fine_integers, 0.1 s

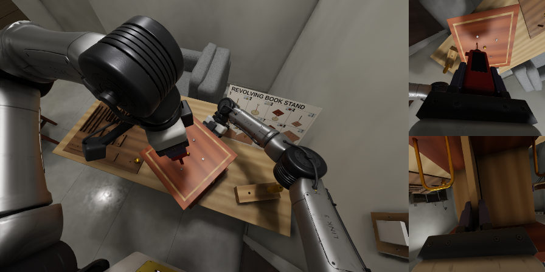R 481 100 189, -72 39 -57, -47 -88 0, 12. L 322 122 492, 0 0 -100, 76 65 0, 42. Base. Head 17 63. Camera 220 19 767, 43 13 -89, 30 -95 0
48124,9959,18871,-25267,6344,13129,1194,32193,12189,49230,-13049,-28558,28,4188,0,0,0,3021,11007

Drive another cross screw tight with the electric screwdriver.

48121,9984,18854,-25235,6318,13107,916,34017,10033,50630,-16314,-26825,24,3241,-1,3,0,3027,11006
